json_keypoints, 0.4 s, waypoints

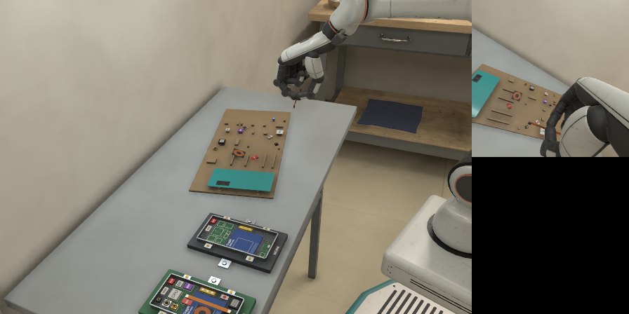R 541 52 151, -2 9 -100, 96 27 0, 0, tips 25 57 154, 27 74 157, 9 62 99, -14 58 88, -31 56 79. Base. Camera -74 927 706, 58 -58 -57, -74 -67 -5
{"arm": {"points": [543.4, 42.1, 270.1, 531.3, 49.6, 150.6, 550.6, 55.0, 150.6], "thumb": [24.6, 57.5, 154.1], "index": [26.5, 74.4, 156.6], "middle": [9.3, 62.1, 98.7], "ring": [-14.4, 57.8, 87.5], "little": [-30.5, 56.4, 79.4]}, "base": [0.0, 0.0, 0.000]}

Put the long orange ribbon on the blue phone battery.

{"arm": {"points": [550.3, 27.6, 270.0, 537.9, 33.6, 150.3, 556.9, 39.7, 150.3], "thumb": [24.7, 58.5, 153.7], "index": [26.3, 74.1, 155.3], "middle": [9.1, 62.0, 98.7], "ring": [-14.7, 58.1, 87.8], "little": [-29.7, 56.4, 79.7]}, "base": [0.2, 0.2, 0.000]}
